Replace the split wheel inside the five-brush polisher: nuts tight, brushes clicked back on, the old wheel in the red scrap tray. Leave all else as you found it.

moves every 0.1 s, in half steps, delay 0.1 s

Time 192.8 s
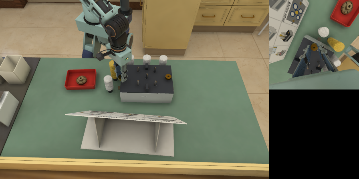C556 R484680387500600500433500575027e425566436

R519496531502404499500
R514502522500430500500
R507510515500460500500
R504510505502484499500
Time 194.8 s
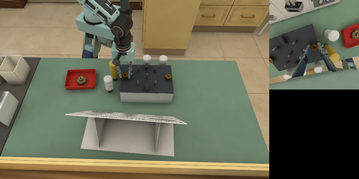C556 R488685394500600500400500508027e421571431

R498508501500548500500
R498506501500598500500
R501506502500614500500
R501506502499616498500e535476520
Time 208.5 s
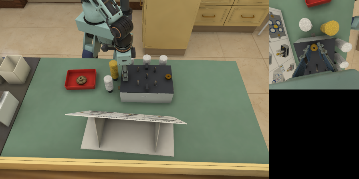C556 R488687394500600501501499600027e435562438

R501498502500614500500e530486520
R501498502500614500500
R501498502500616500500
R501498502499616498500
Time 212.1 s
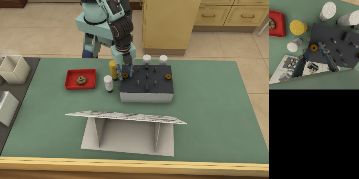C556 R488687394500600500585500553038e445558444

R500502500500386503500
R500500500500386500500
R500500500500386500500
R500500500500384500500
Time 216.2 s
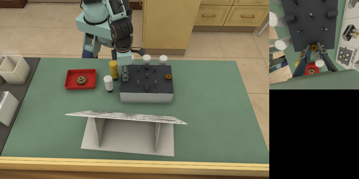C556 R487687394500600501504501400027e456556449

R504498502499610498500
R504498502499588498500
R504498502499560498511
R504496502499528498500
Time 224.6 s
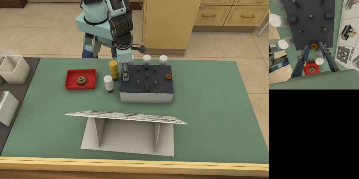C556 R487683394500600500514500401044e456554453

R462464493500426500500
R453498490501406502500
R447516490501398502500
R447520490501398502500
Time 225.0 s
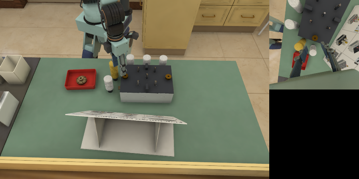C556 R480673393500600500562500422058e450551458

R448518491500402500500
R453518490500408500500
R469522495498438501500
R486524499500470503500
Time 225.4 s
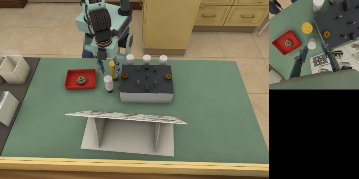C556 R468677391500600500599500485058e444552456

R494516500
R497506500500498500500
hold
hold
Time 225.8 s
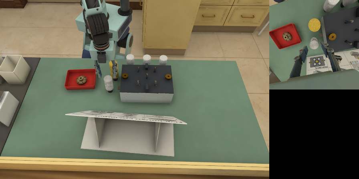C556 R466680390500600500600500499058e443553453

hold
R500514500500502500500
R500530500
R500542500
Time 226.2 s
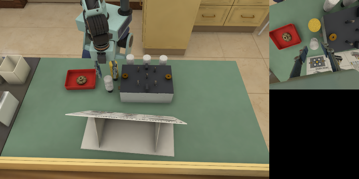C556 R466682391500600500600500498058e444553453

R500542500
R498536501
R498528501
R499518498
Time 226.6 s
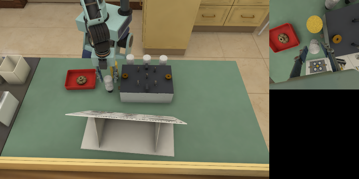C556 R466691391500600500600500498058e444556447

R499510498
hold
hold
R500500500500500500470
hold
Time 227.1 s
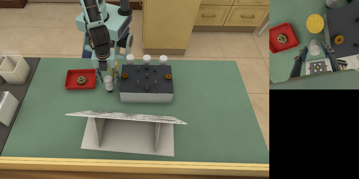C556 R466693391500600500600500498058e444557445

hold
hold
hold
hold
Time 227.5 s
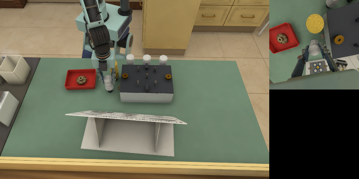C556 R466693391500600500600500498040e444557445

hold
hold
R501478502
R501452502
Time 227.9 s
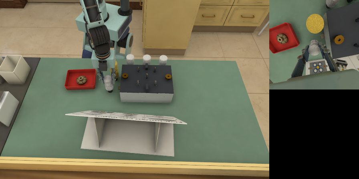C556 R466692391500600500600500498039e444557445

R500424500
R500404500
R508396501
R521402498
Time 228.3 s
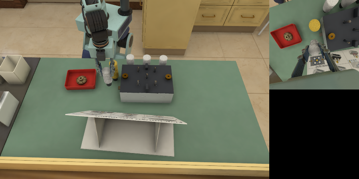C556 R466674391500600500600500498039e443552456

R552426490
R581452484
R600472479
R603482479
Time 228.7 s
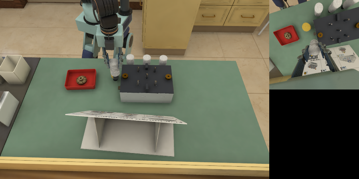C556 R479660388499600500600501498039e446550461

R601486480
R594486481
R568496487499502498500
R540504492
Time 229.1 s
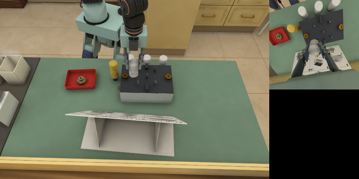C556 R498657384499600501600501498039e452555451

R516506497
R503506497
hold
R498502501
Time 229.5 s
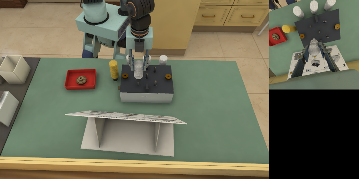C556 R504658383499600500600501497039e455556449

hold
R500500500
hold
hold
R501506502
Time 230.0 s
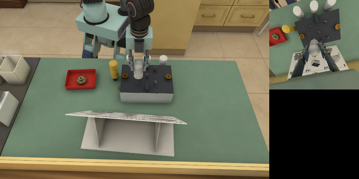C556 R504658383499600500600501497039e455556449

R500514503
R498518501
R500516500
hold
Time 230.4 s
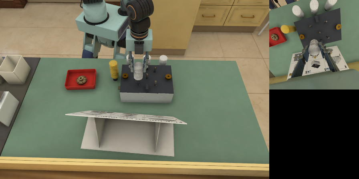C556 R503661383499600500600501497039e455556448

R500502500
hold
hold
R500510500
R500522500
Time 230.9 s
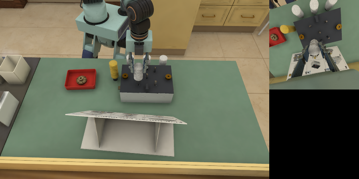C556 R504662383499600500600501497039e455557448

R500528500
R500530500
R500524500
R502526499500500497500
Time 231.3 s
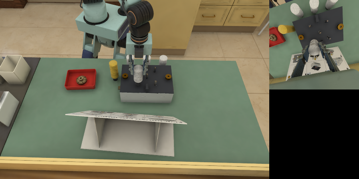C556 R503666384499600500600501497039e456558446

R502526499
R500518500
hold
R502518499
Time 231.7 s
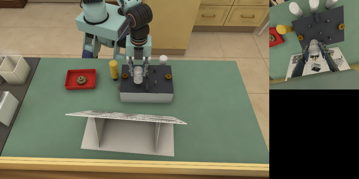C556 R503668384500600500600500497039e456558445

hold
hold
R503506500
R503494500
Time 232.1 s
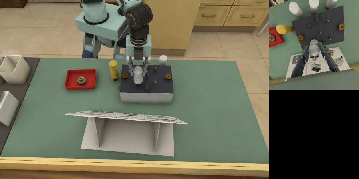C556 R503668383500600500600500497039e456558445

R503492500
R500494500
hold
hold
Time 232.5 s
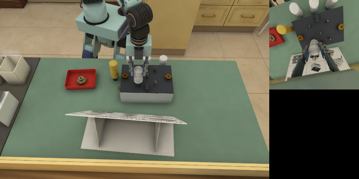C556 R504668384500600500600500497039e455558446

R500496500500500500518
hold
hold
R500500500
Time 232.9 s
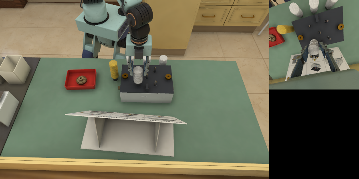C556 R504667384500600500600500497052e455558446

hold
hold
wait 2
Re490502495
hold
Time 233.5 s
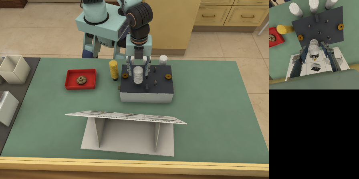C556 R504667383500600500600500497058e455558446

Re484504490
R501494502
R499470498e487496503
R501444502e487488516
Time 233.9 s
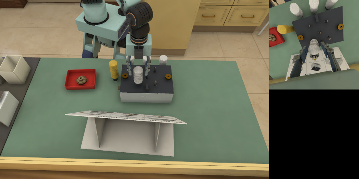C556 R504666384500600500600500497058e453558444

R497422505
R494420515
R491460545
R486506570
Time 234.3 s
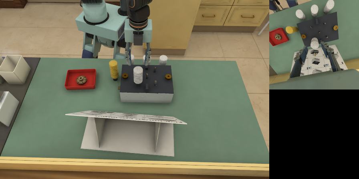C556 R503650386500600500600500497058e450555450

R482536581
R482550581
R481556579
R481556579
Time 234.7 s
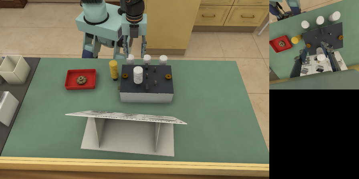C556 R499659403500600500600500497058e449549463

R481554579
R484554577
R484556568
R487556558
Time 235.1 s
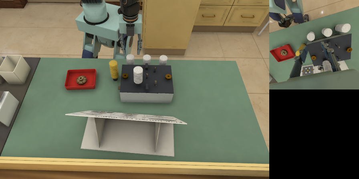C556 R495671421500600500600500497058e449547473

R491548536
R498532513
R498516501
R500506500
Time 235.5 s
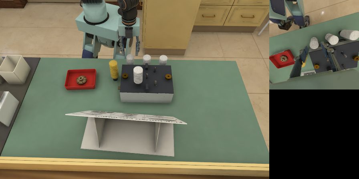C556 R493679427500600500600500497058e449547472

hold
hold
R500502500
R500514500
R500528500
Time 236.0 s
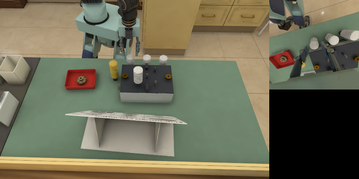C556 R493680427500600500600500497058e449547471

R499540498
R500544500
R500536500
R500528500
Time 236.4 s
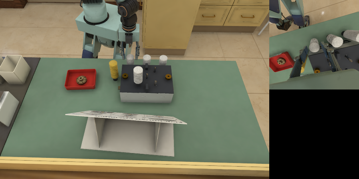C556 R493688427500600500600500497058e451550463

R500518500
R500510500
hold
hold
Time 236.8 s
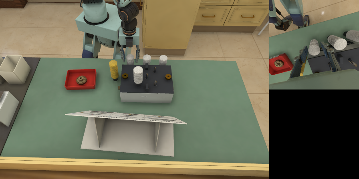C556 R493693427500600500600500497058e452551459

R500500500500500500470
hold
hold
hold
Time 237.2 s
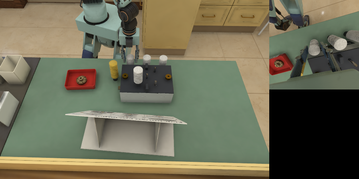C556 R493693427500600500600500497052e452551459

hold
hold
hold
hold
